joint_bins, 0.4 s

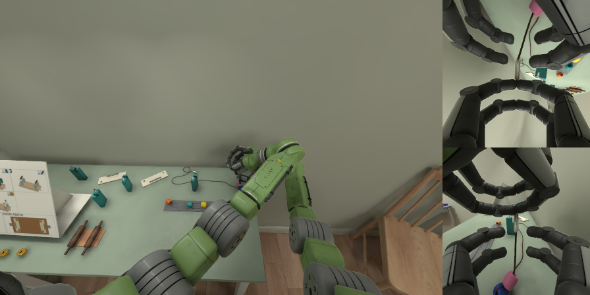R joints 11 33 14 41 132 -127 42, 610 -49 102, -1 100 -4, 100 1 0, 31, tips 19 -23 131, 18 23 131, -18 24 131, -18 -24 131. L joints -43 44 31 30 -1 -143 69, 614 -21 159, 37 73 -57, -93 30 -23, 0, tips 18 7 130, 18 -7 130, -18 -6 129, -18 6 130. Torso joints 630. Base. Camera 119 0 665, 76 2 -66, 3 -100 0

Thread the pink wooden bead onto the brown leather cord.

128 128 128 128 128 128 128 63 128 128 128 128 128 128 128 128 128 128 128 128 131 118 138 136 137 128 127 1 128 128 128 128 128 128 128 128 128 128 128 128 128 128 128 128
